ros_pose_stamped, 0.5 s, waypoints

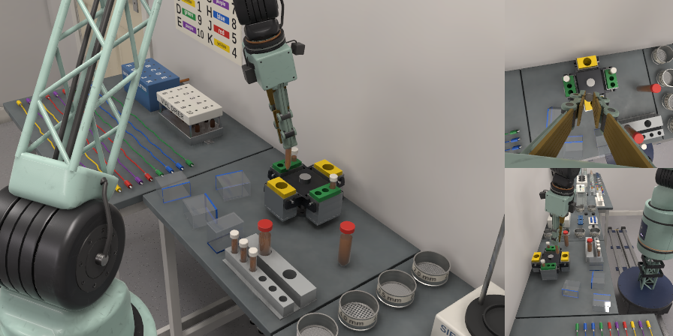R 673 334 220, 21 -10 -97, -31 -95 3, 18. Camera -90 -620 913, 48 69 -54, 82 -57 1
pose: {position: {x: 0.6731, y: 0.3341, z: 0.2203}, orientation: {x: 0.981, y: -0.155, z: 0.114, w: 0.031}}
gripper: {position: 0.0181}

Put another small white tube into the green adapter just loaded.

pose: {position: {x: 0.7148, y: 0.3861, z: 0.2021}, orientation: {x: 0.992, y: 0.006, z: 0.123, w: 0.002}}
gripper: {position: 0.0087}
